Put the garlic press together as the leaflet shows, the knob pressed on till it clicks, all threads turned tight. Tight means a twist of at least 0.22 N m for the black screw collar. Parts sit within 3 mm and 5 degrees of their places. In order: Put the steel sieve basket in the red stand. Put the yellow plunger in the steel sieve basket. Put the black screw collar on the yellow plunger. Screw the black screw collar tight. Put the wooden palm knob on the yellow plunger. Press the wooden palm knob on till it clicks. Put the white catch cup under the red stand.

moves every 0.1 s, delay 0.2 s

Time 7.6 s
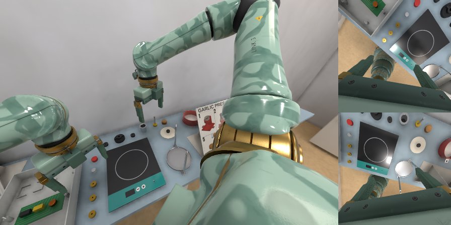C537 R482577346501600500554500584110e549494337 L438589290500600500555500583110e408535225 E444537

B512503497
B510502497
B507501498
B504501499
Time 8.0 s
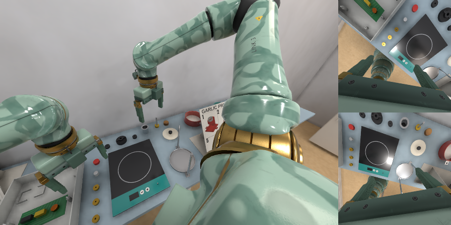C537 R482577346501600500554500584110e549494337 L438589290500600500555500583110e408535225 E444537

hold
hold
hold
hold
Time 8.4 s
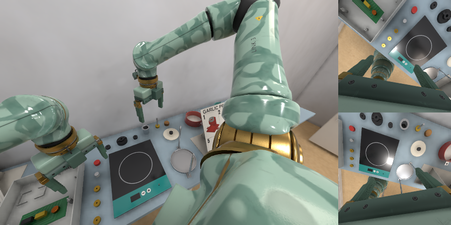C537 R482577346501600500554500584110e548494337 L438589290500600500555500583110e408535225 E444537

R500500500 L500500500
R500504500e498501498 L500504500e500496500
R500512500e496506497 L500512500e500495501
R499520500e495513498 L500520500e499500502
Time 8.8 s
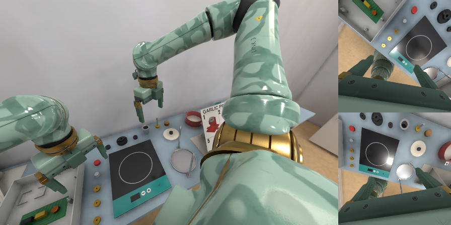C537 R482577346501600500554500584110e548494336 L438589290500600500555500583110e408533225 E444537

R499525500e495517500 L500525500e498506502
R500525500e496518501 L499525500e498510503
R501520499500500500500e497517500 L500520500e497510502
R501518499e498517500 L501518499e497510502
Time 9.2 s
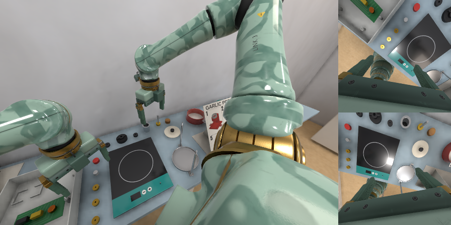C537 R485579344501600500554500584110e549491334 L441591288500600500555500584110e410526224 E444537

R500518499e499517500 L500517499e497510502
R500518500e499517500 L500517500e498510503
R501516500e500516498 L501516500e498508503
R501510499e502514496 L501510499e499504502
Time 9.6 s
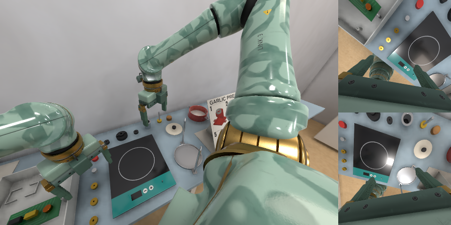C537 R488579342501600500554500584110e551490332 L444591287500600500555500583110e412522223 E444537

Re502506496 L501503499e501498500
R501499499 L501499499
hold
hold
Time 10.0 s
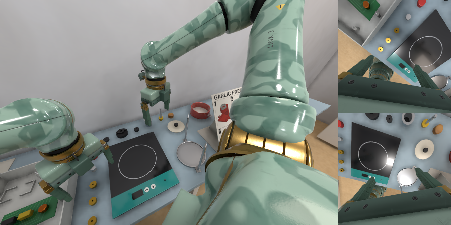C537 R490576341501600500554500584110e553489330 L445588285500600500555500584110e413518223 E444537

hold
R495506510501499501462e501513512
R490512521502498502500e498522520
R485518532502497504500e492522521
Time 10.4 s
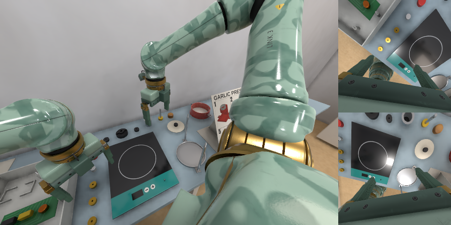C537 R488578344500600501553500585075e553491333 L445588286500600500555500584110e413518223 E444537

R481522539503497505500e487522520
R479523541503496505500
R479523541503496506500
R479523542504496506500
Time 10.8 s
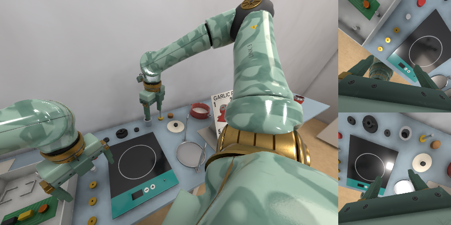C537 R481587359494600503549500587072e548501341 L445589285500600500555500584110e413518223 E444537

R479523541504496506500
R480523538504496506500
R482523535503496506500
R488524525503497505500
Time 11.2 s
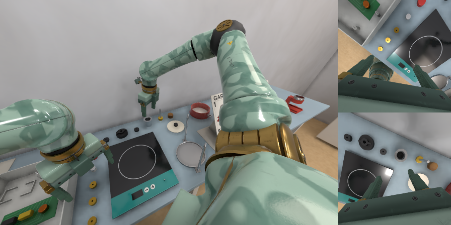C537 R472597376486599506544500590072e539511347 L445589285500600500555500584110e413518223 E444537

R493524514503498504500
R497518505
R499511501
hold
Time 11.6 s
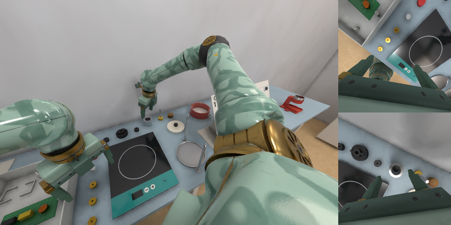C537 R468608384481598509541500591072e535519350 L445589285500600500555500584110e413518223 E444537

R499501499
R500500499
hold
hold
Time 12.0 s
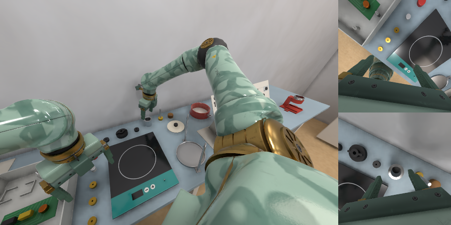C537 R468609383481598509541500591072e535519350 L445589285500600500555500584110e413518223 E444537

R499510502
R499521504
R499523503
R500519500
R500510499
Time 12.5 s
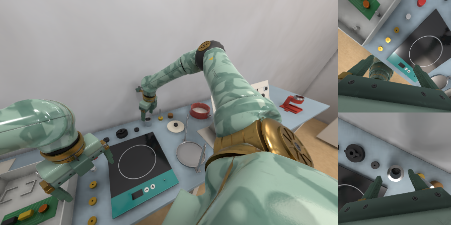C537 R467615385481598509541500591072e532523351 L445589285500600500555500584110e413518223 E444537

hold
hold
R501499500500500500474
hold
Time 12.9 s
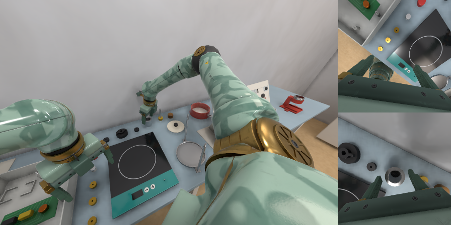C537 R467619385481598509541500591072e531524351 L445589285500600500555500584110e413518223 E444537

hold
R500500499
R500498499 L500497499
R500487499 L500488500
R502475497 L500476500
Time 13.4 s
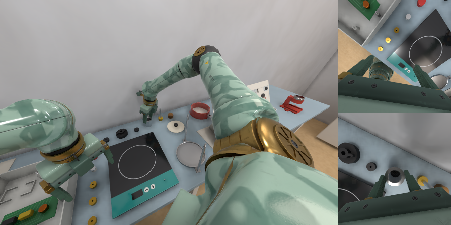C537 R467618384481598509541500591051e531524351 L445588285500600500555500584110e413518223 E444537

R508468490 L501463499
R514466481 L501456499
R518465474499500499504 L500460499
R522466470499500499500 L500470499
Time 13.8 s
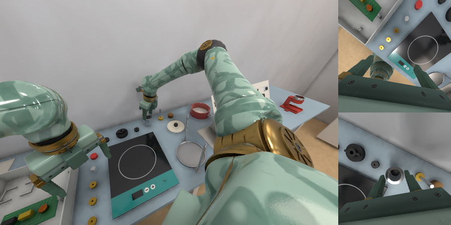C537 R470606380480598509541500591052e539517350 L445573286500600500555500583110e416510220 E444537

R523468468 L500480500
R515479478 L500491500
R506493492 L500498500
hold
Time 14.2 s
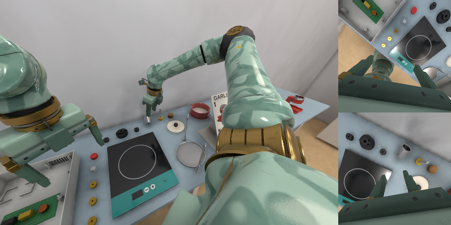C537 R478593369480598509541500591046e553511345 L445564285500600500555500583110e417505219 E444537

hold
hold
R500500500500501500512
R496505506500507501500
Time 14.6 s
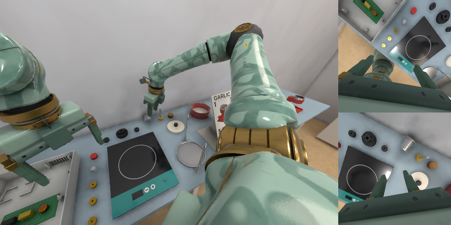C537 R479593369481598508541500591046e553511345 L445564285500600500555500583110e418505219 E444537

R493510511501513501500
R491512514501516501500
R491512515501518502500
R491512515501518502500
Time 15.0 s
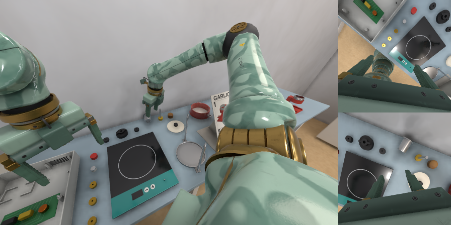C537 R477596372482598512553500585058e547510346 L445564285500600500555500583110e418505219 E444537

R492513514501517501500
R492513514501517501500
R491512515502518501500
R491512515502518501500
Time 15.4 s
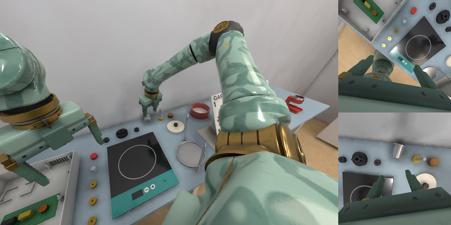C537 R473602379484597517574500567058e537509347 L445564285500600500555500583110e418505219 E444537

R492513515502517501500
R492513515501517501500e480510502
R493512514501517501500e484513503
R494509510501513501500e488512503
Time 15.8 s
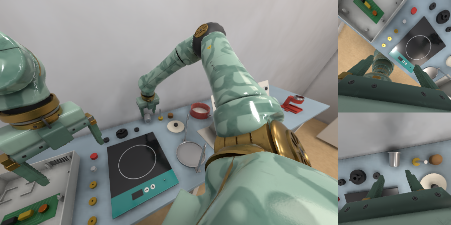C537 R468609386489597524591500542058e525512347 L445564286500600500555500583110e418505219 E444537

R495505507501509501500e492508502
R498502504e496504501
R500500500501501500500e499501500
hold
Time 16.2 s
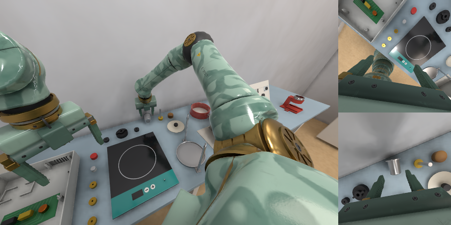C537 R466612390492596526596500528058e521516348 L445565286500600500555500583110e418505219 E444537

hold
hold
hold
hold
